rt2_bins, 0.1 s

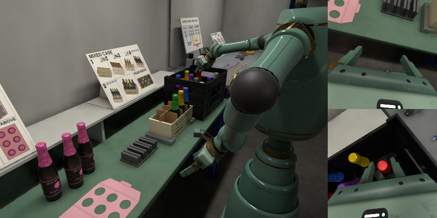R 573 -436 227, 60 -23 -77, -36 -93 0, 46. L 280 369 84, 64 0 -77, 0 -100 1, 110. Base. Camera 41 994 610, 45 -79 -41, -87 -50 1

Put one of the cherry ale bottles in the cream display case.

0 128 129 128 128 128 128 242 128 128 128 128 128 128 0 128 128 128
